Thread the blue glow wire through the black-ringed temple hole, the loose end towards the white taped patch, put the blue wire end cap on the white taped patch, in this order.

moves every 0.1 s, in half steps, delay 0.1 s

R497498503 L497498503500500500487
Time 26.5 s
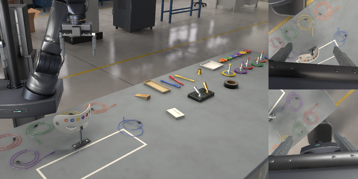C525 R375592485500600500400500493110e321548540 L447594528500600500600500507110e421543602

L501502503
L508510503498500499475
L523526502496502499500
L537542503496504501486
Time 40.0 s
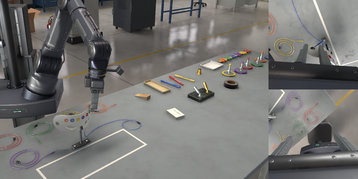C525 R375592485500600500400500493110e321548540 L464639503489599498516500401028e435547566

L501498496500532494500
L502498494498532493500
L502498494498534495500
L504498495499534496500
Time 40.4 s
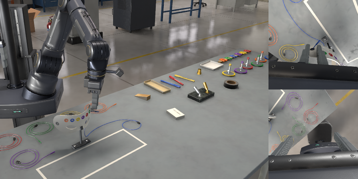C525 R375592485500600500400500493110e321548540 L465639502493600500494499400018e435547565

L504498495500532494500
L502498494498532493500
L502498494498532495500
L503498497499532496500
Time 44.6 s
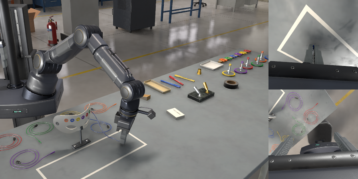C525 R375592485500600500400500493110e321548541 L493669486485599504477500403003e455577538

L499500502
hold
hold
L497498501500500500515
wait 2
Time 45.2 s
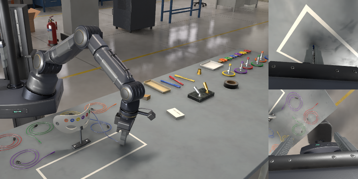C525 R375592485500600500400500493110e321548541 L493670486485599504477500403003e456577538

hold
hold
hold
L499496502
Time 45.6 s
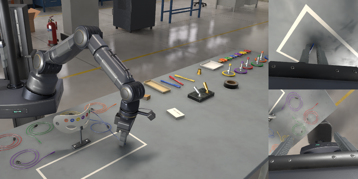C525 R375592485500600500400500493110e321548541 L493670486485599504477500403018e456577537

L499488502
L501478503
L504462501
L506446502500500500518
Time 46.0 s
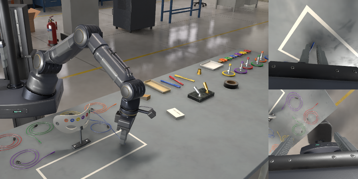C525 R375592485500600500400500493110e321548541 L493667486485599504477500403018e455576538

L510432508499500497500
L514420520498500495535
L515416535498500493500
L517412547497500490540
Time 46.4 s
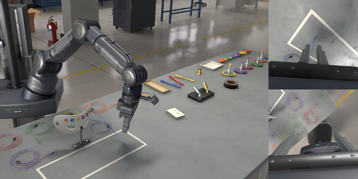C525 R375592485500600500400500493110e321548541 L496653488488599503477500403026e454571541

L518412551498500489537
L520414552498500487500e473454539
L516424544498500489500
L511440536498500493500
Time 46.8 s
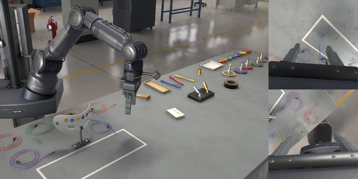C525 R375592486500600500400500493110e321548541 L500635498496600501477500403070e449561551

L508458526499500496500
L505474517499500496500
L501486509
hold
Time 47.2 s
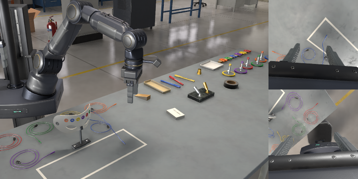C525 R375592485500600500400500493110e321548540 L502627503500600500477500403070e446556556

hold
hold
hold
hold
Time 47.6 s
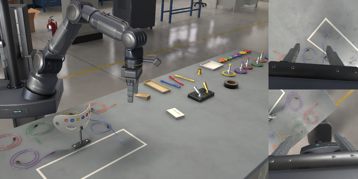C525 R375592485500600500400500493110e321548540 L502627503500600500477500403070e446556556

hold
hold
hold
hold
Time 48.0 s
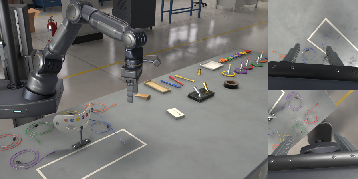C525 R375592485500600500400500493110e321548540 L502627503500600500477500403070e446556556

done
